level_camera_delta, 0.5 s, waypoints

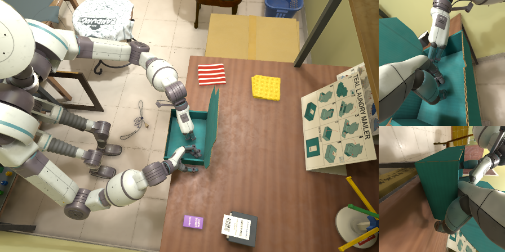R -6 1084 305, 79 61 -10, 9 5 99, 50, tips 21 23 153, 30 93 155, 5 93 155. L -48 1097 469, 9 100 1, -38 2 92, 19, tips 22 -40 152, 29 -79 154, 6 -79 154. Base. Camera 1881, -3 91 42, 100 3 0

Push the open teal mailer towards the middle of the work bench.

R502417502499500517501t500500500i500500500m500500500 L500514503503500501498t500499500i500503500m500500500 B500500500
